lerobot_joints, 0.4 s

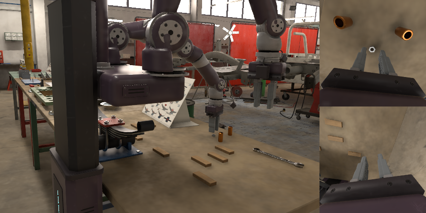R joints 22 6 36 111 1 27 136, 343 -303 270, 1 1 -100, 35 -94 0, 28. L joints -3 80 20 36 0 45 117, 580 157 38, -1 0 -100, -92 -40 1, 35. Torso joints 863. Base. Camera -358 -840 425, 52 83 -20, 85 -52 2
{"right_j1.pos": 22.5, "right_j2.pos": 5.6, "right_j3.pos": 36.0, "right_j4.pos": 111.4, "right_j5.pos": 1.3, "right_j6.pos": 26.6, "right_j7.pos": 135.8, "right_grip.pos": 30, "left_j1.pos": -3.4, "left_j2.pos": 80.0, "left_j3.pos": 19.9, "left_j4.pos": 35.7, "left_j5.pos": 0.2, "left_j6.pos": 44.8, "left_j7.pos": 116.6, "left_grip.pos": 37, "t1.pos": 862.5, "forward.pos": 0.0, "left.pos": 0.0, "turn_left.pos": 0.0}

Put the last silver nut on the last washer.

{"right_j1.pos": 22.5, "right_j2.pos": 5.6, "right_j3.pos": 36.0, "right_j4.pos": 111.4, "right_j5.pos": 1.3, "right_j6.pos": 26.6, "right_j7.pos": 135.8, "right_grip.pos": 30, "left_j1.pos": -3.4, "left_j2.pos": 85.5, "left_j3.pos": 17.1, "left_j4.pos": 32.1, "left_j5.pos": 0.0, "left_j6.pos": 45.4, "left_j7.pos": 103.9, "left_grip.pos": 37, "t1.pos": 862.5, "forward.pos": 0.0, "left.pos": 0.0, "turn_left.pos": 0.0}
